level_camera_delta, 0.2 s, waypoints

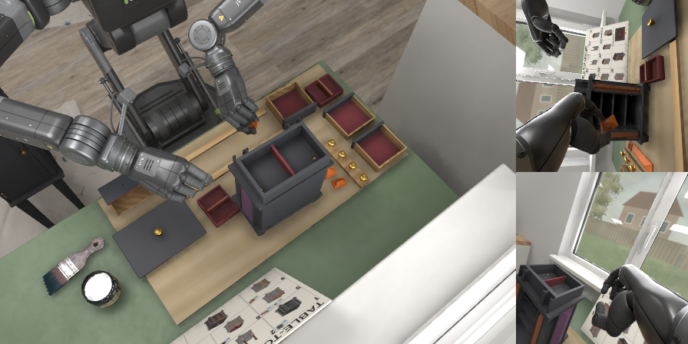R -97 800 359, 61 79 1, 70 -53 -47, 8, tips 17 29 106, 19 60 107, 6 44 68, -10 41 60, -20 38 55. L -3 925 563, 66 71 -25, 14 22 97, 9, tips 15 -30 124, 16 -65 125, 7 -44 64, -10 -41 57, -21 -39 53. Base. Camera 1887, 1 90 43, 100 -1 0

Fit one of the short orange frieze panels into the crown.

R500500500500500500499t499500500i500499500m500500500r500500499l500501500 L490472488499517480491t501493498i501506498m500500501r500500500l500500500
